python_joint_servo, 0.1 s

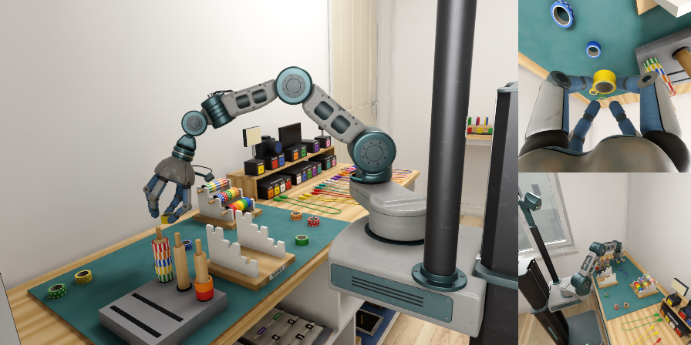R joints 45 -76 40 74 -19 40 -62, 619 257 954, 21 42 -88, -36 87 33, 43, tips 0 -37 157, 36 0 157, 0 25 154, -24 0 154. Torso joints 577. Base. Camera -181 799 1294, 61 -75 -26, -78 -62 -7
arm.servo_j([0.782, -1.328, 0.694, 1.298, -0.334, 0.698, -1.078])
arm.gripper.move(0.043)
arm.move_thumb(0.000, -0.037, 0.157)
arm.move_index(0.036, 0.000, 0.157)
arm.move_middle(0.000, 0.025, 0.154)
arm.move_ring(-0.024, 0.000, 0.154)
torso.move(0.577)
base.move(0.000, 0.000, 0.000)

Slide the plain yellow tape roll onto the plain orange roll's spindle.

arm.servo_j([0.816, -1.442, 0.600, 1.358, -0.338, 0.733, -1.057])
arm.gripper.move(0.028)
arm.move_thumb(0.000, -0.031, 0.155)
arm.move_index(0.026, 0.000, 0.154)
arm.move_ring(-0.025, 0.000, 0.154)
torso.move(0.575)
